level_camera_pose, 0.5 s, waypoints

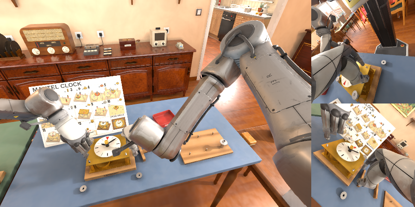R -94 514 371, -2 100 2, -45 -3 89, 21, tips 14 25 134, 16 77 136, 7 47 79, -11 43 71. L -288 511 349, 3 100 -1, -87 3 49, 20, tips 14 -25 134, 17 -76 135, 7 -47 80, -11 -43 71. Base. Camera 636, 0 61 79, 100 0 0
R476628343498600502455497589021t500500500i500500500m500500500r500500500 L428628337503600499413503549020t500500500i500500500m500500500r500500500 B500500500

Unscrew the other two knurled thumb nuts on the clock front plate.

R465626364502600503549496587021 L428627358501600497455503589021
